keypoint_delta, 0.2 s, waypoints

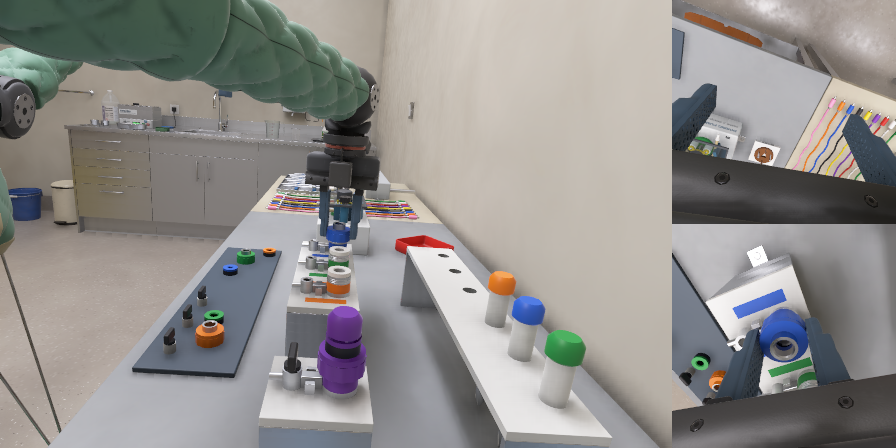R 17 183 640, 0 100 0, 99 0 -15, 37. L -303 -33 1169, 0 100 0, -13 0 99, 110. Base. Camera 335, 2 26 96, 100 -7 0

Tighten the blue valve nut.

R500500500540501504460501497 L500500500 B500500500
